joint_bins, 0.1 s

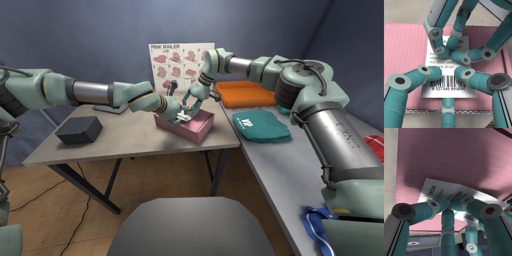R joints 106 12 -107 57 -75 85 55, 619 0 942, -2 42 -91, -75 59 29, 7, tips 0 -10 146, 10 7 146, -10 6 147. L joints 110 33 -108 116 -136 57 -6, 575 36 957, 61 -41 -68, -16 -90 39, 25, tips 0 18 147, 15 -9 147, -23 -13 147. Torso joints 248. Base. Camera 110 -2 1291, 74 -2 -67, -2 -100 0

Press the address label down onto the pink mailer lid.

128 128 128 128 128 128 128 21 128 127 129 128 128 128 128 128 128 129 131 128 132 127 130 129 46 128 128 128 128 128 128 129 129 128 128 128 128 128
